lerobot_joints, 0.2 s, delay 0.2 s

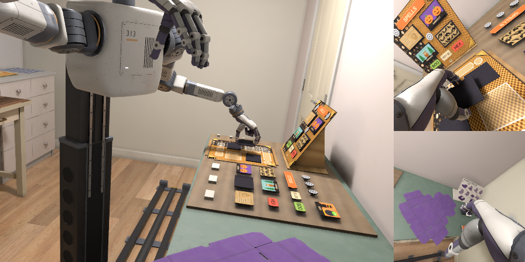R joints 108 66 -76 122 -98 91 -125, 478 -260 479, 0 0 -100, 100 0 0, 96, tips 15 -12 123, 21 106 124, 4 106 125, -13 107 122, -28 104 102. L joints -50 37 47 100 58 -45 -2, 244 636 64, -1 -1 -100, -89 -45 1, 67, tips 15 -5 124, 24 -86 125, 6 -87 125, -10 -41 64, -21 -39 58. Torso joints 799. Base. Camera 884 -794 517, -52 81 -26, 82 56 10
{"right_j1.pos": 107.7, "right_j2.pos": 65.9, "right_j3.pos": -75.8, "right_j4.pos": 122.3, "right_j5.pos": -98.4, "right_j6.pos": 91.2, "right_j7.pos": -124.6, "right_grip.pos": 100, "right_thumb_x.pos": 15.0, "right_thumb_y.pos": -12.1, "right_thumb_z.pos": 123.1, "right_index_x.pos": 21.1, "right_index_y.pos": 105.7, "right_index_z.pos": 124.2, "right_middle_x.pos": 4.0, "right_middle_y.pos": 106.3, "right_middle_z.pos": 125.3, "right_ring_x.pos": -12.5, "right_ring_y.pos": 106.7, "right_ring_z.pos": 121.6, "right_little_x.pos": -28.1, "right_little_y.pos": 104.4, "right_little_z.pos": 102.2, "left_j1.pos": -50.3, "left_j2.pos": 36.8, "left_j3.pos": 46.7, "left_j4.pos": 100.3, "left_j5.pos": 57.6, "left_j6.pos": -44.7, "left_j7.pos": -1.7, "left_grip.pos": 69, "left_thumb_x.pos": 15.2, "left_thumb_y.pos": -5.0, "left_thumb_z.pos": 124.5, "left_index_x.pos": 23.7, "left_index_y.pos": -86.0, "left_index_z.pos": 125.0, "left_middle_x.pos": 6.4, "left_middle_y.pos": -87.3, "left_middle_z.pos": 125.2, "left_ring_x.pos": -9.5, "left_ring_y.pos": -40.8, "left_ring_z.pos": 64.1, "left_little_x.pos": -21.3, "left_little_y.pos": -39.1, "left_little_z.pos": 58.4, "t1.pos": 799.0, "forward.pos": 0.0, "left.pos": 0.0, "turn_left.pos": 0.0}

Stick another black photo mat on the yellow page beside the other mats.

{"right_j1.pos": 107.7, "right_j2.pos": 66.0, "right_j3.pos": -75.8, "right_j4.pos": 122.3, "right_j5.pos": -98.4, "right_j6.pos": 91.1, "right_j7.pos": -124.6, "right_grip.pos": 100, "right_thumb_x.pos": 14.9, "right_thumb_y.pos": -12.0, "right_thumb_z.pos": 123.1, "right_index_x.pos": 21.1, "right_index_y.pos": 105.6, "right_index_z.pos": 124.2, "right_middle_x.pos": 3.9, "right_middle_y.pos": 106.3, "right_middle_z.pos": 125.3, "right_ring_x.pos": -12.6, "right_ring_y.pos": 106.7, "right_ring_z.pos": 121.6, "right_little_x.pos": -28.2, "right_little_y.pos": 104.3, "right_little_z.pos": 102.2, "left_j1.pos": -45.5, "left_j2.pos": 44.7, "left_j3.pos": 45.8, "left_j4.pos": 81.3, "left_j5.pos": 71.6, "left_j6.pos": -41.8, "left_j7.pos": -17.1, "left_grip.pos": 67, "left_thumb_x.pos": 15.3, "left_thumb_y.pos": -6.4, "left_thumb_z.pos": 124.5, "left_index_x.pos": 23.7, "left_index_y.pos": -84.7, "left_index_z.pos": 125.0, "left_middle_x.pos": 6.4, "left_middle_y.pos": -86.9, "left_middle_z.pos": 125.2, "left_ring_x.pos": -9.6, "left_ring_y.pos": -40.9, "left_ring_z.pos": 64.0, "left_little_x.pos": -21.1, "left_little_y.pos": -39.1, "left_little_z.pos": 58.3, "t1.pos": 798.9, "forward.pos": 0.0, "left.pos": 0.1, "turn_left.pos": 0.0}
